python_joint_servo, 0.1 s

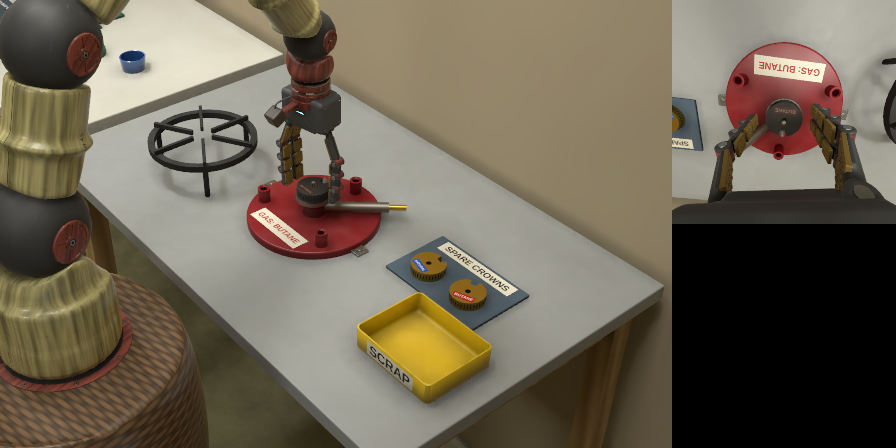R joints -3 18 31 92 0 38 7, 591 28 75, 0 0 -100, 7 100 0, 85. Torso joints 245. Camera -505 -875 1043, 63 49 -60, 61 -79 0
arm.servo_j([-0.050, 0.316, 0.544, 1.609, -0.005, 0.666, 0.123])
arm.gripper.move(0.085)
torso.move(0.245)

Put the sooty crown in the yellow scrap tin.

arm.servo_j([-0.051, 0.315, 0.543, 1.609, -0.006, 0.667, 0.125])
arm.gripper.move(0.046)
